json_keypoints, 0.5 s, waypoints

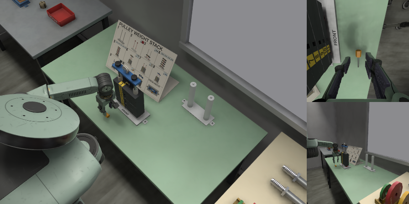R 509 274 84, -1 13 -99, -100 -4 1, 42. Base. Camera 83 -547 1418, 39 42 -82, 72 -69 -1
{"arm": {"points": [510.7, 257.8, 202.5, 540.1, 275.2, 83.5, 478.6, 272.6, 83.8]}, "base": [0.0, 0.0, 0.000]}

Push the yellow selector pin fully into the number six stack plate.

{"arm": {"points": [507.5, 266.6, 140.3, 537.8, 282.7, 21.3, 476.4, 279.9, 21.1]}, "base": [0.0, 0.2, 0.000]}
